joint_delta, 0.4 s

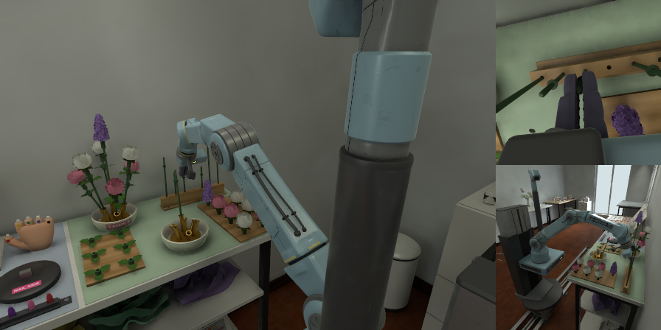R joints -5 48 -15 57 1 57 -25, 798 -21 123, 47 0 -88, -1 -100 0, 4. Torso joints 357. Base. Camera -179 392 534, 76 -55 -35, -59 -81 0

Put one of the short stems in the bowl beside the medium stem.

R508482502457480576479496 B500500500
